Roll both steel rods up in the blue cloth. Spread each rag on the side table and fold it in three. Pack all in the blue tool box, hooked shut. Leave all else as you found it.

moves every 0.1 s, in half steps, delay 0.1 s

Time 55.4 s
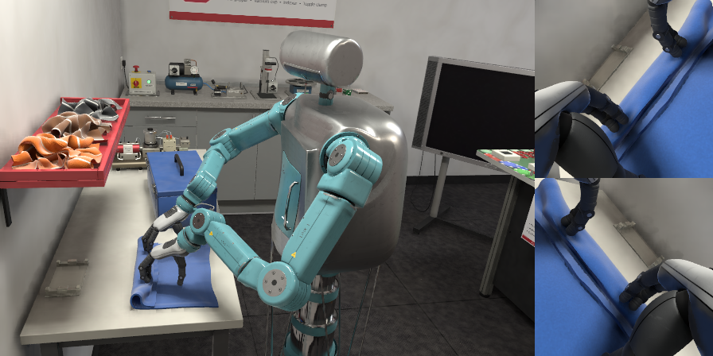C522 R433687549494600497410493457070t515504624i521589626m504589625e469629633 L440687512493600500600507495070t515496624i521410626m504411625e517649456

Ri500500499
Rm500502501 Li500501499
R501508503 L502508501
R505506502m500503501 L506508501m500500501
R509508504 L508508501
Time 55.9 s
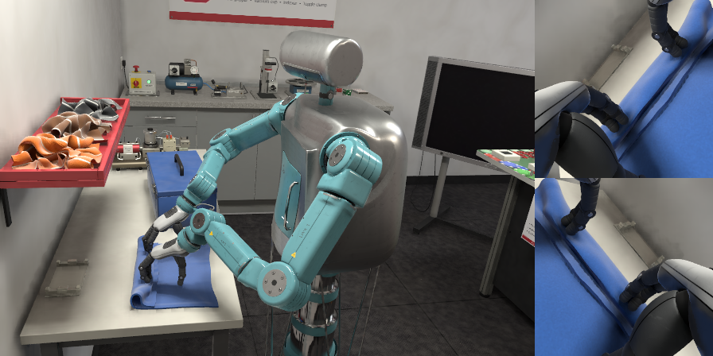C522 R433687549494600497410493457070t515504624i521589625m505588625e469630633 L440687512493600500600507495070t515496624i521411625m504411625e517649456

R509508504i500500501 L510508502i500500501
R510506502 L511508500
R510506502m499501501 L511508500
R510506502 L510508502m500502500
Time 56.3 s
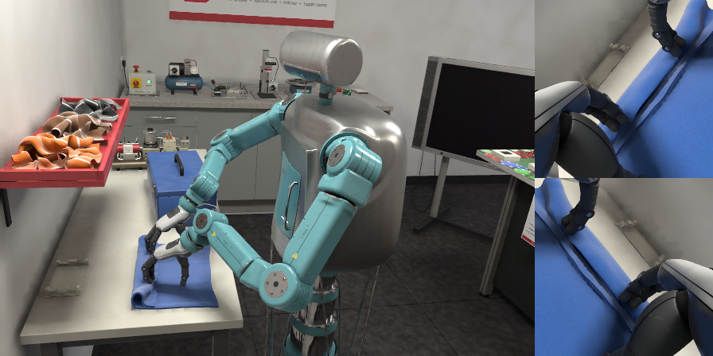C522 R435688550494600497410494457072t515504624i521590625m504591626e470630634 L442688513493600500600507495071t515496624i521411625m504409626e518650456

R510506502m500498500 L510506502
R510508502 L508504501m500503500
R510506502m500496500 L508504501
R510502502 L508506501
